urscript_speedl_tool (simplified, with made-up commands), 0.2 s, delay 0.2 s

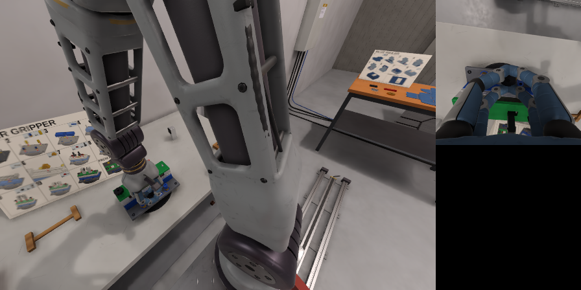R -224 461 265, -1 100 0, -57 0 -82, 0, tips 20 -1 145, 18 4 146, -18 3 145, -18 -4 146. Base. Camera 564, 0 66 75, 100 0 0

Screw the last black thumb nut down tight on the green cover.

speedl(in_tool([-0.038, -0.174, -0.125, -0.02, -0.01, -1.60]), a=5)
rq_move(255)
set_thumb([0.000, 0.005, 0.000])
set_index([0.000, 0.000, 0.000])
set_middle([0.000, 0.000, 0.000])
set_ring([0.000, 0.000, 0.000])
set_base([0.000, 0.000, 0.00])
